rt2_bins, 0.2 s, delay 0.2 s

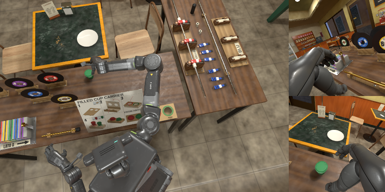R 568 -385 224, 33 28 -90, 64 -77 0, 79, tips 15 0 124, 23 94 125, 6 94 125, -10 40 67, -21 39 60. L 416 149 169, 59 -25 -77, -81 -17 -57, 66, tips 14 -6 124, 21 -87 125, 4 -87 125, -12 -88 122, -27 -90 109. Base. Camera -76 -46 1357, 19 -30 -93, -83 -56 1

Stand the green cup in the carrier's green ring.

0 128 128 128 128 128 128 43 128 128 128 128 128 128 128 128 128 128 128 128 128 128 128 128 128 128 128 128 128 78 128 128 128 128 128 128 128 128 128 128 128 128 128 128 128 135 137 133
